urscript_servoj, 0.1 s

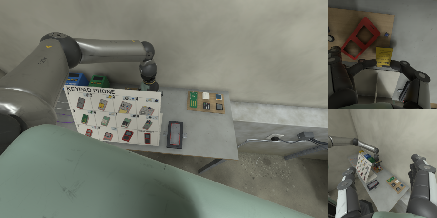R joints -21 59 62 129 -60 46 167, 400 -291 553, 42 90 -15, 91 -42 2, 126, tips 0 -75 145, 23 74 147, 0 74 147, -23 74 147. L joints 74 36 -100 79 -69 -10 -123, 548 247 49, -1 2 -100, 25 -97 -2, 27, tips 0 25 129, 23 -94 136, 0 -20 131, -23 -94 136. Torso joints 843. Base. Head 19 60. Camera 118 20 753, 47 16 -87, 32 -95 0
servoj([-0.3738, 1.0381, 1.0739, 2.2533, -1.0426, 0.8004, 2.9174]) # right
rq_move(0) # right
set_thumb([0.000, -0.075, 0.145]) # right
set_index([0.023, 0.074, 0.147]) # right
set_middle([0.000, 0.074, 0.147]) # right
set_ring([-0.023, 0.074, 0.147]) # right
servoj([1.2840, 0.6339, -1.7463, 1.3857, -1.2055, -0.1772, -2.1429]) # left
rq_move(200) # left
set_thumb([0.000, 0.025, 0.129]) # left
set_index([0.023, -0.094, 0.136]) # left
set_middle([0.000, -0.020, 0.131]) # left
set_ring([-0.023, -0.094, 0.136]) # left
set_torso([0.843])
set_base([0.000, 0.000, 0.0000])
set_head([0.3297, 1.0455])

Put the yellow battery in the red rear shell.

servoj([-0.3739, 1.0371, 1.0749, 2.2537, -1.0431, 0.8012, 2.9173]) # right
servoj([1.2618, 0.5035, -1.6966, 1.3050, -1.2430, -0.2020, -1.8972]) # left
rq_move(229) # left
set_thumb([0.000, 0.023, 0.129]) # left
set_index([0.023, -0.093, 0.136]) # left
set_middle([0.000, -0.017, 0.130]) # left
set_ring([-0.023, -0.093, 0.136]) # left
set_base([0.000, 0.000, -0.0002])
